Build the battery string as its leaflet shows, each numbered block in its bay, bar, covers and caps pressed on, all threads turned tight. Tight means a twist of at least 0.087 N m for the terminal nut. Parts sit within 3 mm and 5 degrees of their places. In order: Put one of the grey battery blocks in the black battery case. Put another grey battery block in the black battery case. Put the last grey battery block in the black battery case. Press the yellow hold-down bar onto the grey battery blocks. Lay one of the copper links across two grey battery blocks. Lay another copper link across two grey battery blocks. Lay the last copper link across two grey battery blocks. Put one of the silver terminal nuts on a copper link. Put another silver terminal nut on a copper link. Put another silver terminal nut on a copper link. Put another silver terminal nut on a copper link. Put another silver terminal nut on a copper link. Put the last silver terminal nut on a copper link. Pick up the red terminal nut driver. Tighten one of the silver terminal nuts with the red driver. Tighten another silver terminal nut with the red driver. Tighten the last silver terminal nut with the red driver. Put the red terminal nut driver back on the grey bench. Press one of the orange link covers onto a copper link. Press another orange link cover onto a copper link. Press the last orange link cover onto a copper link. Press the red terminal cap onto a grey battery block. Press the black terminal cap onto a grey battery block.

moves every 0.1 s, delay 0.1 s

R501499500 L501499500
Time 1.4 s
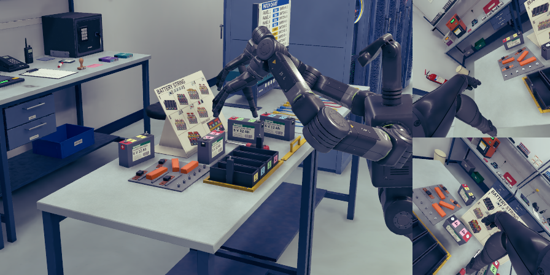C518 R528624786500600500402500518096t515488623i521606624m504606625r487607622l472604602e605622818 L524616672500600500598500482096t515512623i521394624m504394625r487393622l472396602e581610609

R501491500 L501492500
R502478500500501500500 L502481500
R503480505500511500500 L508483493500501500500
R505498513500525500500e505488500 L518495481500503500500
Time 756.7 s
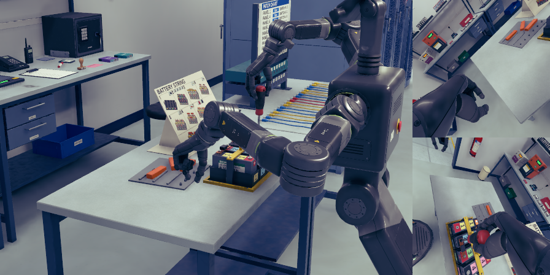C518 R549615728516599504405516472025t517530625i523572628m502568630r490540566l479539559e629567778 L491644609500600500581500441006t516468624i516438626m506457574r490460566l478461559e552606529

R500500505500497500500
R499500504500511500500
R498500502500518500500e501491496
R498500500500516500500
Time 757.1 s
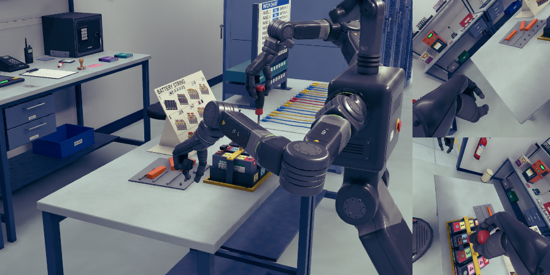C518 R548615730515599504405516472025t517530625i523572628m502568630r490540566l479539559e629569778 L491644609500600500581500441006t516468624i516438626m506457574r490460566l478461559e552606529

R498500499500504500500
R498499499500490500500
R499499499500482500500
R500499498500483500500
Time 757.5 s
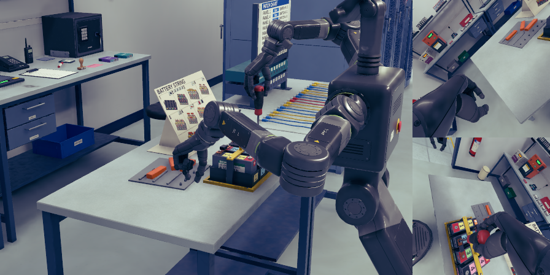C518 R547615729516599504405516472025t517530625i523572628m502568630r490540566l479539559e628567778 L491644609500600500581500441006t516468624i516438626m506457574r490460566l478461559e552606529

R501499498500496501500
R503499499500510500500e504493498
R504499500500518500500
R503499501500517500500
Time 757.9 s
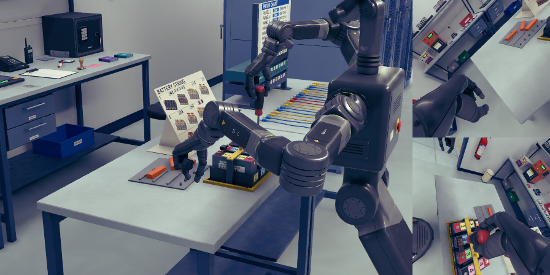C518 R548615728516599504405516472025t517530625i523572628m502568630r490540566l479539559e628568778 L491644609500600500581500441006t516468624i516438626m506457574r490460566l478461559e552606529

R503499502500504500500
R502499504500489500500
R500499505500482500500
R498500504499483500500
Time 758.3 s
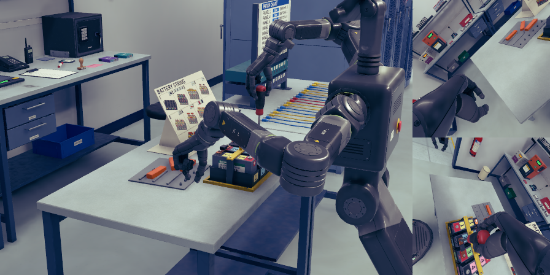C518 R549615729515599504406516471025t517530625i523572628m502568630r490540566l479539559e629567778 L491644609500600500581500441006t516468624i516438626m506457574r490460566l478461559e552606529

R498500502499497500500
R498500500500509500500e500493497
R500500498501510500500
R501499498
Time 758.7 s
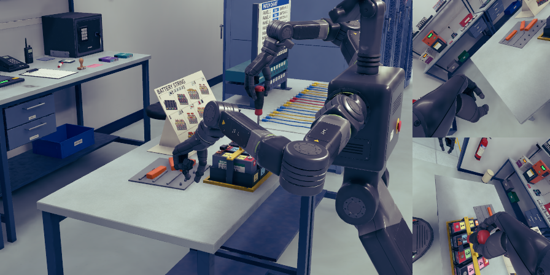C518 R548615729515599504406516470025t517530625i523572628m502568630r490540566l479539559e629568778 L491644609500600500581500441006t516468624i516438626m506457574r490460566l478461559e552606529

hold
hold
hold
R500502501
R501504500
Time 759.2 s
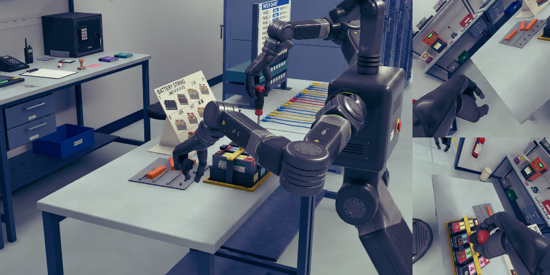C518 R548615729515599504405516472025t517530625i523572628m502568630r490540566l479539559e629567778 L491644609500600500581500441006t516468624i516438626m506457574r490460566l478461559e552606529

R501505500
R500504501
R500502501
R500501501
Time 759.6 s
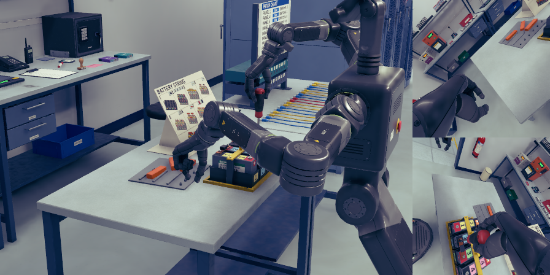C518 R548617729515599504405516472025t517530625i523572628m502568630r490540566l479539559e629568778 L491644609500600500581500441006t516468624i516438626m506457574r490460566l478461559e552606529

R501501501
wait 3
R500501501500506500500
R500501501499514500500
R500501500499528499500
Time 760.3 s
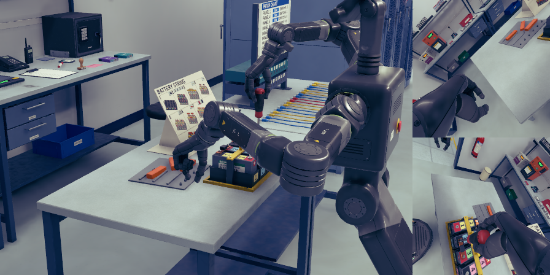C518 R548617729515599504405516475025t517530625i523572628m502568630r490540566l479539559e629568778 L491644609500600500581500441006t516468624i516438626m506457574r490460566l478461559e552606529

R500501500500541499500e494477488
R500501500500549500500
R500501500500552500500
R499501501500551500500e478469476
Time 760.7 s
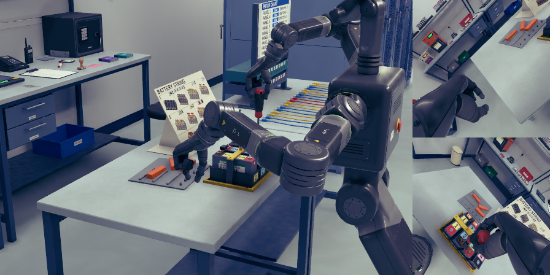C518 R548617728515599494405516526025t516530625i523572628m502568630r490540566l479539559e627560774 L491644609500600500581500441006t516468624i516438626m506457574r490460566l478461559e552606529

R499501501501551499500
R499501501500551499500
R500501502500551500500e472479471
R500501502500552500500
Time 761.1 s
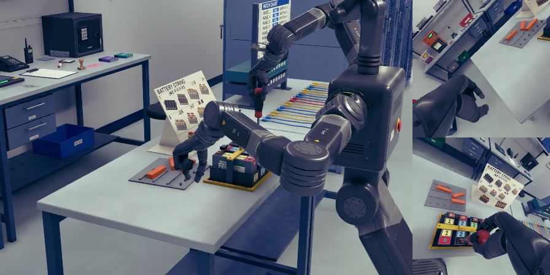C518 R547617728508599486447516583025t516530625i523572628m502568630r490540566l479539559e617549764 L491644609500600500581500441006t516468624i516438626m506457574r490460566l478461559e552606529

R500501502500551499500e474485472
R500501502500551499500
R500501502500551499500
R500501502500551500500
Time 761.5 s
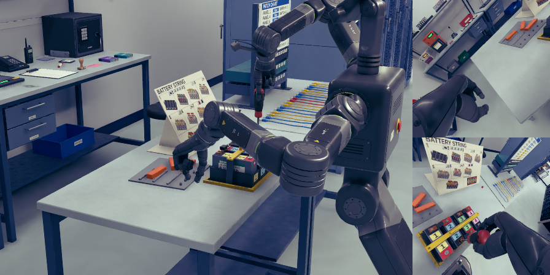C518 R546617728496599484517516597025t516530625i523572628m502568630r490540566l479539559e606542753 L491644609500600500581500441006t516468624i516438626m506457574r490460566l478461559e552606529

R501501502500548500500e484498485
R501501502499531500500
R501501501499512500500
R501501501
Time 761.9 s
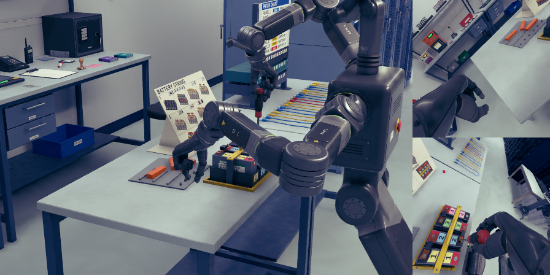C518 R546617729487599490570516569025t516530625i523572628m502568630r490540566l479539559e600542747 L491644609500600500581500441006t516468624i516438626m506457574r490460566l478461559e552606529

hold
Rt498499499i499493499m501493498
Rt499500500i500498500m500498500
Rt500501500i500501500m500501500
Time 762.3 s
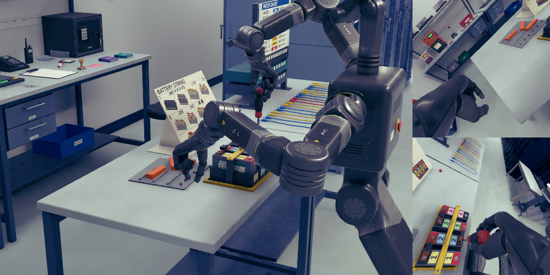C518 R546617729487599490572516568027t516527625i523570628m502567629r490540566l479539559e600542747 L491644609500600500581500441006t516468624i516438626m506457574r490460566l478461559e552606529

R500501501500499500500t501502500i500503500m500503500
Rt501501500i499504500m500503500
R501501501500498500500t500499500i499503500m499503500
R501500501500498500500t500495500i499505499m500506499
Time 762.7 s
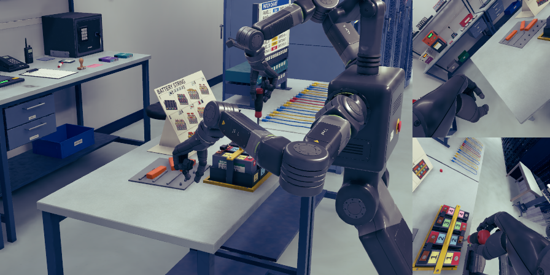C518 R546618729488599490571516569030t516528625i523574628m501570630r490540566l479539559e600542747 L491644609500600500581500441006t516468624i516438626m506457574r490460566l478461559e552606529

R500499501500496500500t499491499i500505498m502507497
R500499501499494500500t499493499i501501498m504503497
R500499501499489500500t499497499i501498498m504500497
R500500501499482500500i501496499m503498499
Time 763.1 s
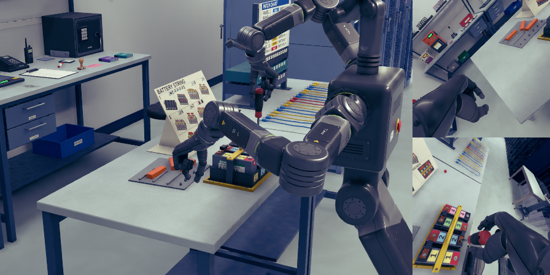C518 R546618729489599488566516574042t515520625i523577626m504576627r490540566l479539559e600542748 L491644609500600500581500441006t516468624i516438626m506457574r490460566l478461559e552606529

R500500502499466501500
R500500502499451501500m501499500e519503517
R499499502499443501500i500499500
R499498501498442500500m500499499
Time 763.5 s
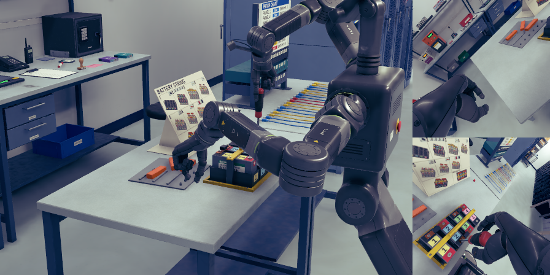C518 R546618729496598482517518597039t515520624i524574626m506574626r490540566l479539559e605543753 L491644609500600500581500441006t516468624i516438626m506457574r490460566l478461559e552606529

R499499500498442500500e526517529
R500499500499442500500
R500499500499441499500
R500499499499442499500e522527525
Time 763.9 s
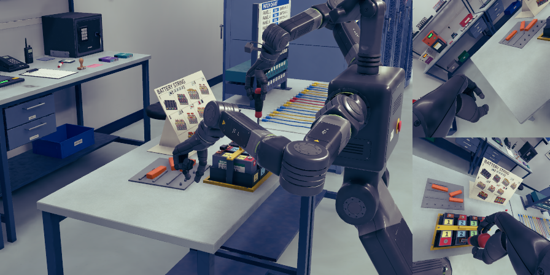C518 R546618728512598484438520576038t515520624i524574626m506573625r490540566l479539559e616550765 L491644609500600500581500441006t516468624i516438626m506457574r490460566l478461559e552606529

R500500499499442499500
R501499499500441499500
R502499499500441498500e506525515
R502499499500442498500
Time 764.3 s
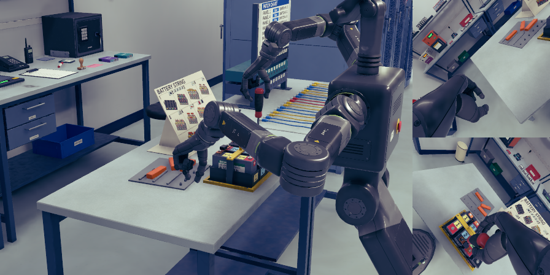C518 R546617728523597499403523504038t515520624i524574626m506573625r490540566l479539559e623562774 L491644609500600500581500441006t516468624i516438626m506457574r490460566l478461559e552606529

R502500499500441499500
R502500499501441499500e486517505
R503500500501441499500
R503499499501440499500e477510498
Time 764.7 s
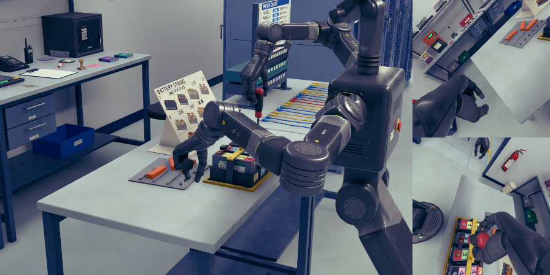C518 R547617728517597518433525430038t515520624i524574626m506573625r490540566l479539559e620570777 L491644609500600500581500441006t516468624i516438626m506457574r490460566l478461559e552606529

R504500500502440499500
R504499500502441500500e474506493
R504500501502441500500e475505492
R504500502502441501500e476503491
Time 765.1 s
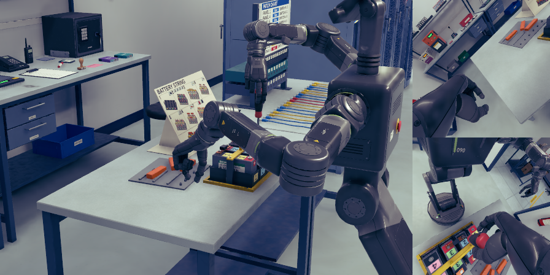C518 R547617728497596527509527404038t515520624i524574626m506573625r490540566l479539559e610574776 L491644609500600500581500441006t516468624i516438626m506457574r490460566l478461559e552606529

R504500503502441501500e478505492
R503499504501441501500e480504492
R502500504501441501500e486495491
R502499504501445501500e494482490
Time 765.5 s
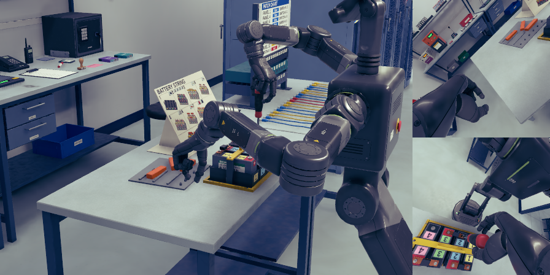C518 R548617729475596517578530445038t515520624i524574626m506573625r490540566l479539559e601576773 L491644609500600500581500441006t516468624i516438626m506457574r490460566l478461559e552606529

R502499503501466501500e500483493
R501499502501487501500
hold
R501499501500500500500
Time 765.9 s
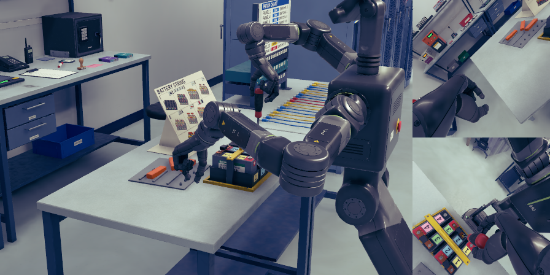C518 R548617729469595506593531481038t515520624i524574626m506573625r490540566l479539559e600571770 L491644609500600500581500441006t516468624i516438626m506457574r490460566l478461559e552606529

hold
hold
R500500500500506500500t500502500i500496500m500498500
R500500500500514500500t500508500i500491500m500492500
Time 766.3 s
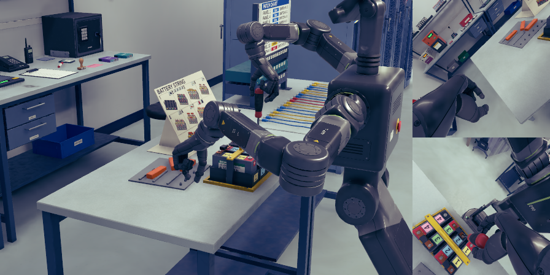C518 R548617729470595506593531481038t515520624i524573626m506573625r490540566l479539559e600571770 L491644609500600500581500441006t516468624i516438626m506457574r490460566l478461559e552606529

R501500499500532500500t500511500i500489500m500489500e506497502
R500499498500549500500t500510500i500494500m500493500
R499499498499558500500t501502499i500498499m500500499e516493505
R499500499499559501500t502508497i499497498m500498498r500500499l500500499
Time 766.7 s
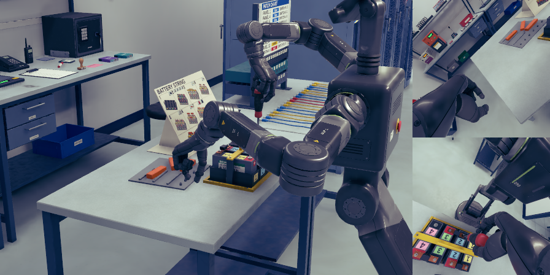C518 R547617728478595521570531436027t514525625i524566626m506567626r490540566l479539559e602570771 L491644609500600500581500441006t516468624i516438626m506457574r490460566l478461559e552606529

R499500499500560501500t502513496i499494498m500495498r500500497l501500497
R498499499500560500500t502515496i499493498m500494498e522492505
R497499500499559500500i499492498m499493498r500500497l501501497
R497499501500561501500r500500497l501500498e523486501
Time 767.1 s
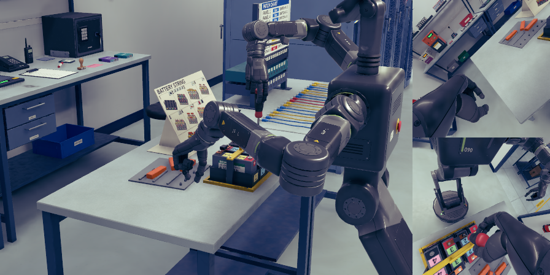C518 R547617728502595531496531405026t515526624i524566625m507568625r490540563l479539557e610567773 L491644609500600500581500441006t516468624i516438626m506457574r490460566l478461559e552606529

R498499502500560501500l500500498
R498499502500559501500r500500497l500500498e520481496
R498499503500559500500
R498499503500560500500r500501497l500501498e513474487
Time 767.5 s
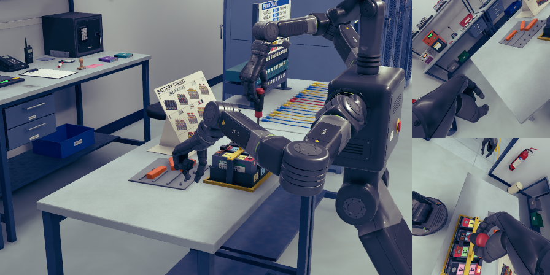C518 R547617728525595519425531442026t515526624i524566625m506567625r490540560l479539554e618561773 L491644609500600500581500441006t516468624i516438626m506457574r490460566l478461559e552606529

R499499504500560500500
R500499504500559500500e506470479
R501499504500559500500r500501498l500501499e499477482
R501499504500558500500e491495494
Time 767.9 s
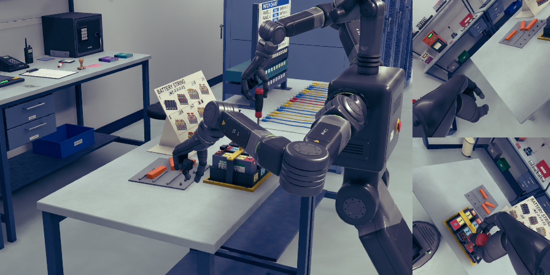C518 R546617729530595494407531519026t515526624i524566625m506567625r490541558l479540552e623550766 L491644609500600500581500441006t516468624i516438626m506457574r490460566l478461559e552606529

R501499504500558500500e486501497
R502499505500560500500r499502499l500501499e483496492
R503499504500560500500e482492487
R503499502500560499500e483488483
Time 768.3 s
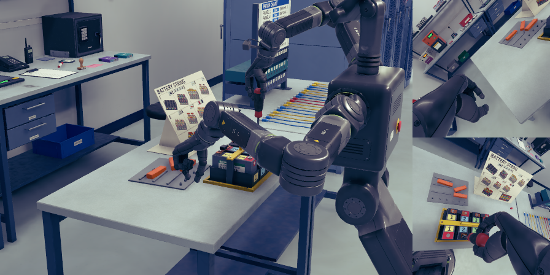C518 R546617729515595473453530583026t515526624i524566625m506567625r490542556l478542551e618548764 L491644609500600500581500441006t516468624i516438626m506457574r490460566l478461559e552606529

R504499501499560499500e481494486
R504499501499560500500e482496488
R504500501500560500500e485494487
R504499501500558499500e488491485
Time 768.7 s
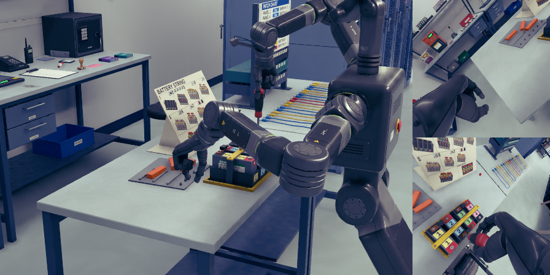C518 R547617729489595471533531589026t515526624i524566625m506567625r490543556l478542551e611545758 L491644609500600500581500441006t516468624i516438626m506457574r490460566l478461559e552606529

R503499500500538500500
R502499500499515500500
hold
R501499502
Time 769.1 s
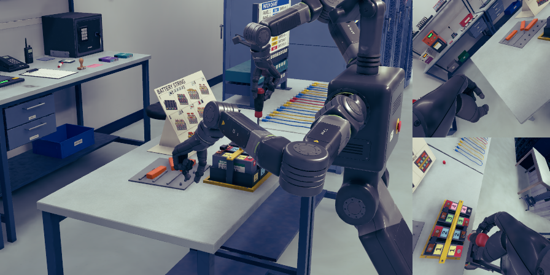C518 R547617729478595479569531565026t515526624i524566625m506567625r490543556l478542551e608543754 L491644609500600500581500441006t516468624i516438626m506457574r490460566l478461559e552606529

hold
hold
R500499500500498500500t501508499i499496499m500496499
R500499501500495500500t500501500i500499500m500499500
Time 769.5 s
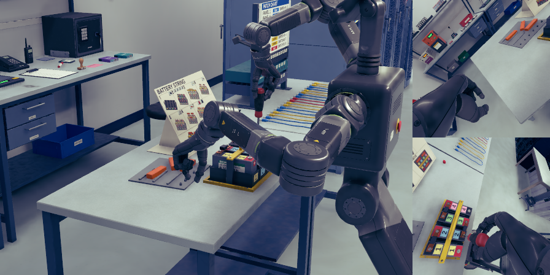C518 R547617730478595478569531566026t515526624i524566625m506567625r490543556l478542551e608543754 L491644609500600500581500441006t516468624i516438626m506457574r490460566l478461559e552606529

R500499502500490501500t500499500i500501500m500501500
R501500502500483501500t500499500i500502500m500502500
R499500502500467500500t500499500i500502500m500502500
R497499502500451500500t500498500i500503500m500503500e509508513
